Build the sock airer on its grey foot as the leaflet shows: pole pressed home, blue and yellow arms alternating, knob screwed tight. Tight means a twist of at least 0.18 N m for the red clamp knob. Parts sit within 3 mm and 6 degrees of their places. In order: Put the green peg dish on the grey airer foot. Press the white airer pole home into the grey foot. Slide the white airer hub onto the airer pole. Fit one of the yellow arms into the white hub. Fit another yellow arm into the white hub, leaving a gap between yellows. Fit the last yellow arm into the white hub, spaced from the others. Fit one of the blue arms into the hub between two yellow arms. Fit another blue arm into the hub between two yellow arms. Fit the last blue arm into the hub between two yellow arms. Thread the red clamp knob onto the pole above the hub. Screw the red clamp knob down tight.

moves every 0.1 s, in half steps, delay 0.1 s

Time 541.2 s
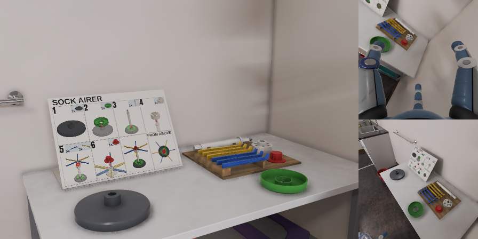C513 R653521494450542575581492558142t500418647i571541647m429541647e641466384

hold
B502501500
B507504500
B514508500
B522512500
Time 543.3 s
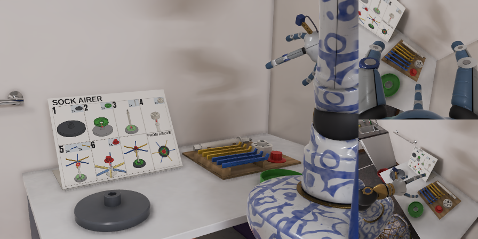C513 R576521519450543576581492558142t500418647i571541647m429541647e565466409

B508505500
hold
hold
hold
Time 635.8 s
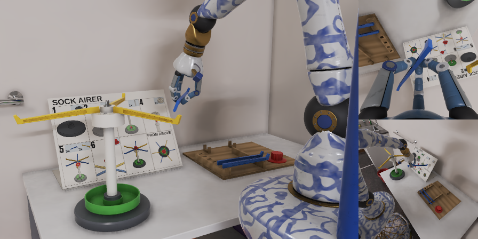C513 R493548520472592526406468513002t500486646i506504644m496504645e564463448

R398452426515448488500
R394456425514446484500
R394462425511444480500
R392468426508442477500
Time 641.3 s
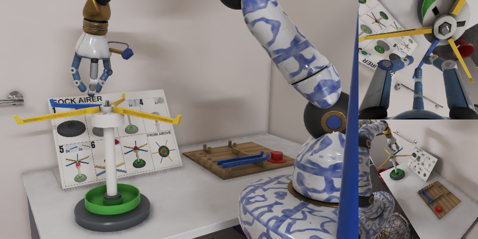C513 R440535486480596522430501429024t500480646i517510646m483510647e529477451

R596490585497554533500
R602510580494554530500
R606524575491552527500
R607536570488550523500
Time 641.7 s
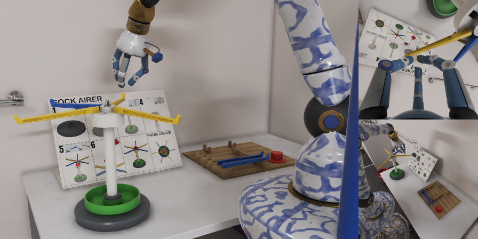C513 R460534505468590530409481463024t500480646i517510646m483510647e549466449

R606544567485550520500
R603548564482548517500
R602554560478546514500
R603560558479546512500
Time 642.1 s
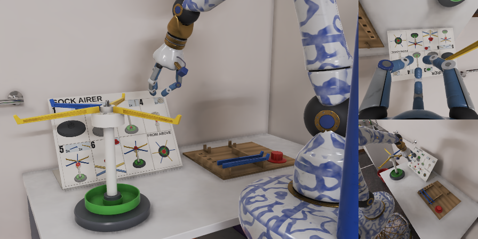C513 R483543519466589531407464501024t500480646i517510646m483510647e561463448

R604562556480546510500
R600566553478546508500
R599570550475546504500
R595574549475544500500
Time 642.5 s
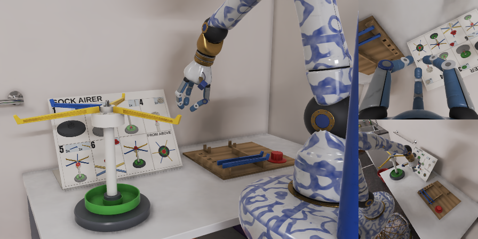C513 R504557531470591527416461538024t500480646i517510646m483510647e563463452

R594578546474544496500
R592582546472544489500
R587586542472544484500e454540573
R578588537473542480500e447550575
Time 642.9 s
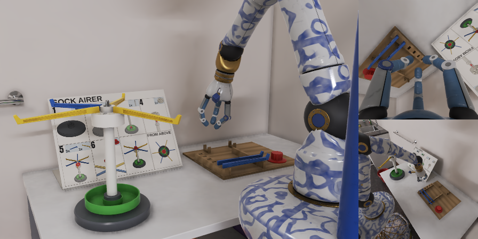C513 R527577543484598514436479574024t500480646i517510646m483510647e555470469

R568586531475538479500
R547576522481532481500
R527562513488524485500
R511544506494512492500
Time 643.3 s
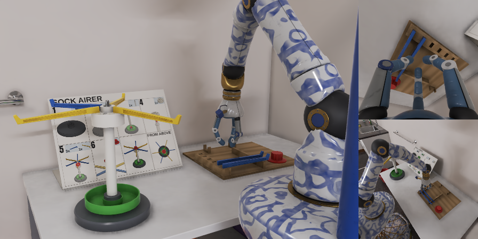C513 R538594547499600501454499589024t500480646i517510646m483510647e546482483

R504528501
R500514500
R498506499
hold
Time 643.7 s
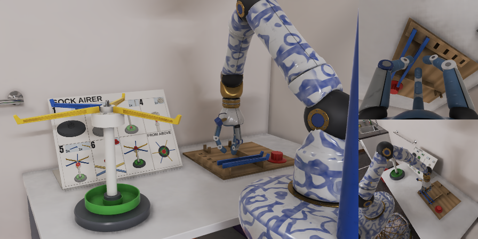C513 R539598548500600500455500590024t500480646i517510646m483510647e545484485

hold
R500500500
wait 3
R498516499
R498530499
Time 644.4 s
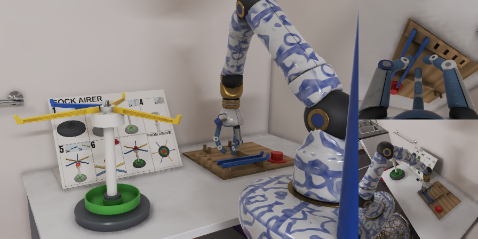C513 R539599548500600500455500589024t500480646i517510646m483510647e545484485

R498530499
R500524500
R502522501
R500518500
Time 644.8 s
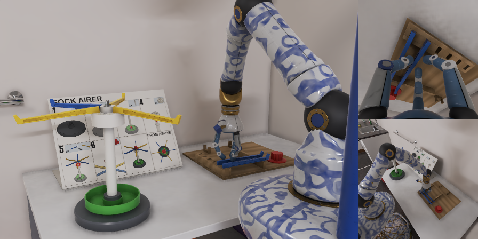C513 R538605547500600500455500589024t500480646i517510646m483510647e544487488

R500510500
hold
R500500500
Rt500502500i498499500m502499500
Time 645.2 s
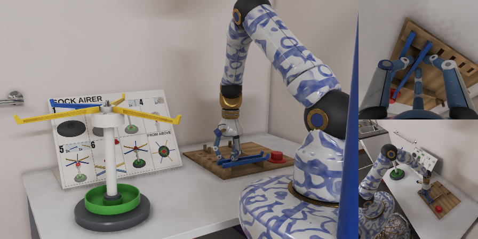C513 R539607548500600500455500589024t500480646i517510646m483510647e543488489

Rt500505500i496498500m504497500
hold
Rt500505500i496498500m504497500
Rt500505500i496498500m504498500
Rt500501500i496498500m505497500
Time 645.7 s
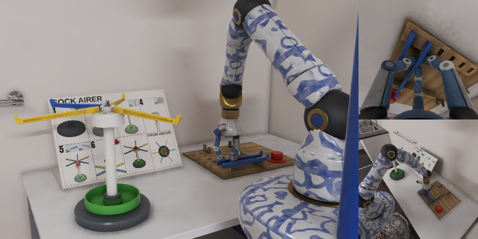C513 R538607548500600500455500589015t500485647i514508646m487508647e543488489

Rt500499500i496497500m505497500
Ri500500499m505496499
Rm506496499
Ri502501500m506496499
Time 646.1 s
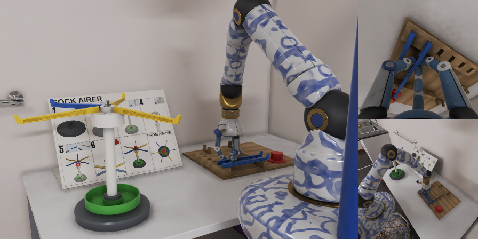C513 R538607548500600500455500589010t500484647i510506647m491506647e543488489

Rt500510495i489493494m511493493
Rt500520490i478487486m520487484
Rt500526484i471483477m526483475
Rt500525485i474485479m524484477
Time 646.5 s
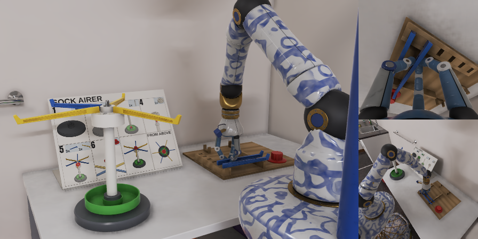C513 R538607548500600500455500589004t500485646i507505645m496504646e543488489

hold
Rm525484477
Rt500523486
R500498500
R500488500
R500478500
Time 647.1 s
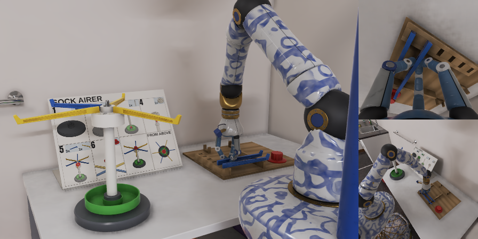C513 R539607548500600500455500589002t500486646i506504644m496504645e543488489

R500474500
R500472500
R500470500502500501500
R499462497504500506500
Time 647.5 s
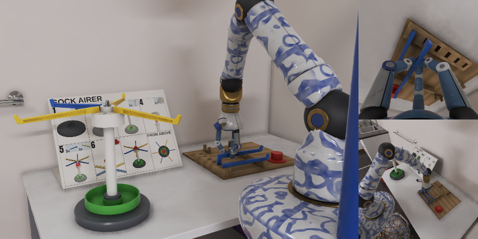C513 R538601548500600500455499589002t500486646i506504644m496504645e544486486

R490448492509500511500
R479432487512500515500
R456422473515500518500
R436420458516500520500
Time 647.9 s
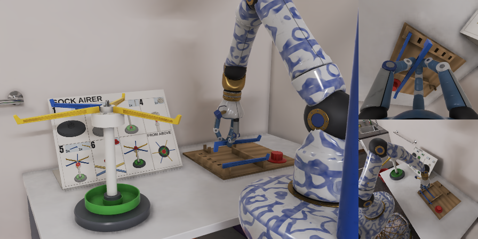C513 R535589546491599508456489589002t500486646i506504644m496504645e549478479

R421426446517500518500
R412436441514500515500
R410444436509498511500
R410448434504498508500
